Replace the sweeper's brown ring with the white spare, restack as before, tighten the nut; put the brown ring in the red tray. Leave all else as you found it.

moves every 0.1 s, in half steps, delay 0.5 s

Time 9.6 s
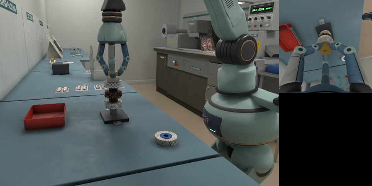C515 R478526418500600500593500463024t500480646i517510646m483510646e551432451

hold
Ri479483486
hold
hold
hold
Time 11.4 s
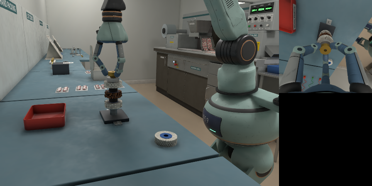C515 R478526417500600500600500504029t500477646i520511647m480512646e552432451

R500500500500612500500
R500500500500612500500
R500500500500612500500
R500500500500612500500
R500500500500612500500
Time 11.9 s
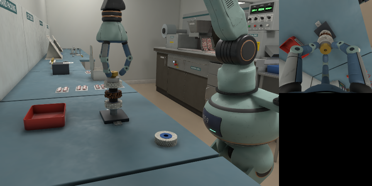C515 R478526417500600500559500419038t500472646i524513647m476514646e552432451

R500500500500610500500
R500500500500612500500
R500500500500612500500
R500500500500610500500
R500500500500610500500
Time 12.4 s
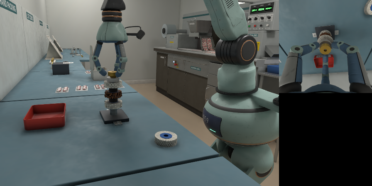C515 R478526417500600500460500408038t500472646i524513647m476514646e552432451

R500500500500612500500
R500500500500610500500
R500500500500610500500
R500500500500612500500
R500500500500612500500
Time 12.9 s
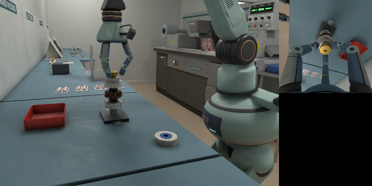C515 R478526417500600500401500488038t500472646i524513647m476514646e552432451

R500500500500612500500
R500500500502610501500
R500500500502610501500
R500500500500612500500
R500500500500606500500
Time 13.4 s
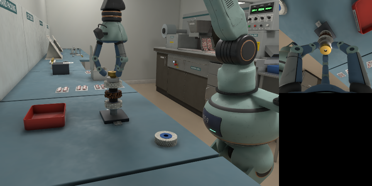C515 R478526417500600500439500579038t500472646i524513647m476514646e551432451

R500500500500566500500
hold
hold
R500500500500500500500
hold
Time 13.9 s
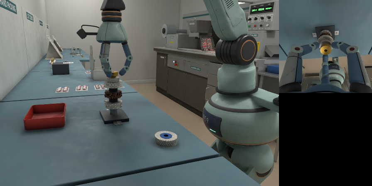C515 R478526417500600500538500592038t500472646i524513647m476514646e551432451

Rt500505500i495497500m504498500
hold
R500500500500498500500t500505500
R500500500500496500500t500505500i495497500m504498500
Rt500505500i499500500m504498500
R500500500500496500500t500505500m500500501
R500500500500490500500t500505498i491495496m507496497
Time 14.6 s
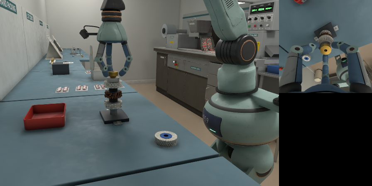C515 R478526417500600500563500577037t500473646i523513647m477513646e551432451

R502500501500478500500t500509495i484491492m513492493
R502500501500462500500t500510494i483489491m516491491
R500500500500432500500i485490492m515493493
R500500500500404500500t500511495
R500498500500392500500m515493493
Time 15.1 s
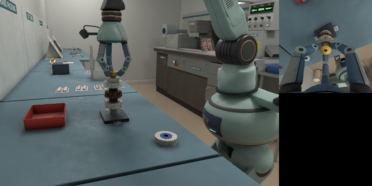C515 R478526417500600500561500579028t500479647i520511647m480511647e551432451

R500498500500390500500t500513494i483489490m517492491
R500498500500388500500t500515493i481488489m519491490
R500498500498388499500i481487488m520491489
R500498500498390499500
R500498500500388500500
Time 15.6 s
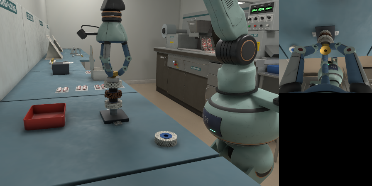C515 R478526418500600500515500599025t500480646i517511647m481510646e551432451

R500498500500388500500
R500498500500386500500
R500498500500388500500
R500498500500390500500
R500498500500388500500
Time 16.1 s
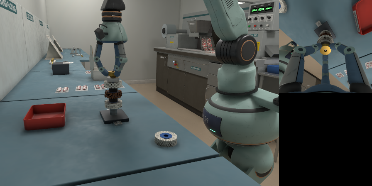C515 R478526418500600500422500563024t500480646i517510646m481510646e551432451

R500498500501388498500
R500498500501386498500
R500498500500388500500
R500498500500388500500
R500498500500388500500
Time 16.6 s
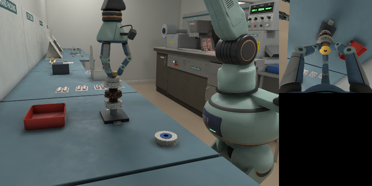C515 R478526417500600500406500465024t500480646i517510646m482510646e552432451

R500498500500390500500i482486489
R500498500500388500500
R500498500500388500500
R500498500500388500500
R500498500500390500500
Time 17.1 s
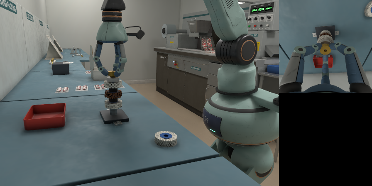C515 R478526418500600500483500401024t500480646i517510646m482510646e551432451

R500498500500390500500
R500498500500390500500
R500498500500396500500
R500498500500432500500
hold
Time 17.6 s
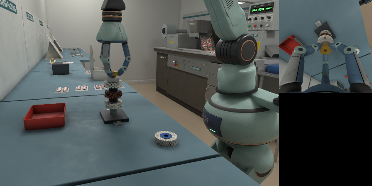C515 R478526417500600500577500436024t500480646i518510646m482511646e552432451

hold
R500498500500500500500
Rt500512495i485490492m514492493
Rt500504498i495496498m505497498
R500498500500506500500t500499500i501500500m499501500
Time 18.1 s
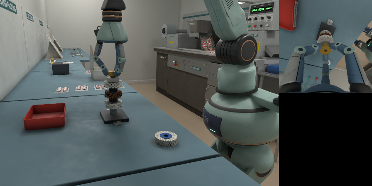C515 R478526418500600500598500520024t500480646i518510646m482511646e552432451

R500498500500524500500t500497500i503501500m497502500
R500500500500544500500t500495500i504502500m496503500
R500500500500574500500
R500500500500598500500i503502500m499501500
R500500500500608500500i502502500m499500500
R500500500500610500500t500499500
R500500500500610500500m499500500
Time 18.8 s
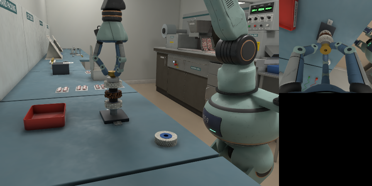C515 R478526417500600500599500514029t500478646i520510647m480512646e552432451

R500500500500612500500
R500500500500612500500
R500500500500610500500
R500500500500610500500t500499500
R500500500500612500500
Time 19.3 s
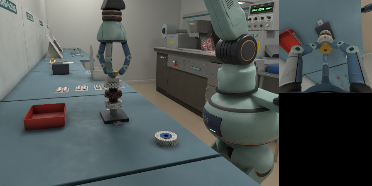C515 R478525417500600500574500433037t500474646i524513647m477513646e552432451

R500500500500612500500
R500500500500610500500
R500500500500612500500
R500500500500612500500
R500502500500612500500
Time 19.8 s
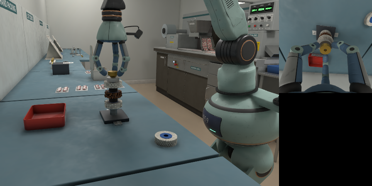C515 R478525417500600500480500402038t500473646i524513647m477514646e552432451

R500500500500612500500
R500500500500610500500
R500500500500612500500
R500500500500612500500
R500500500500610500500
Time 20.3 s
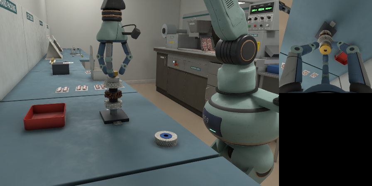C515 R478525417500600500405500468038t500472646i524513647m477514646e552432451

R500500500502612501500
R500500500502610501500
R500500500500612500500
R500500500500612500500
R500500500500612500500
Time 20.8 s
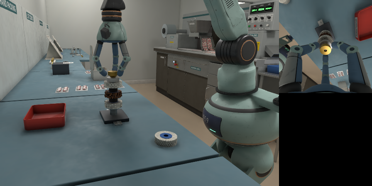C515 R478526417500600500424500565038t500472646i524513647m477514646e551432451

R500500500500604500500
R500500500502564501500
hold
R500500500500504500500
hold
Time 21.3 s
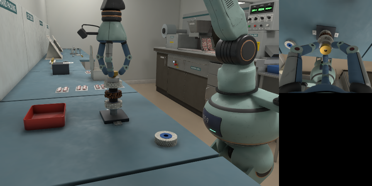C515 R478526417500600500518500598038t500472646i524513647m477514646e551432451

Rt500504500i495497499m503498500
R500500500500498500500
R500500500500496500500i495498500
Rt500504500i496498500m503498500
R500500500500496500500t500504500i496498500m503498500
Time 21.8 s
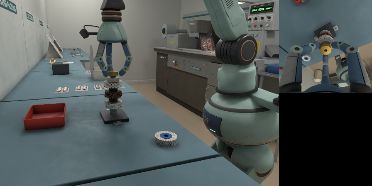C515 R478526417500600500563500577038t500472646i524513647m477514646e551432451

R500500500500494500500t500504500i499500500m504498500
R501500498500492500500t500501500i498499499m501500500
R500500500500480500500t500506497i491494495m509496496
R500500500500462500500t500511495i483490491m515492492
R500500500500430500500t500513494i482488490m517491491
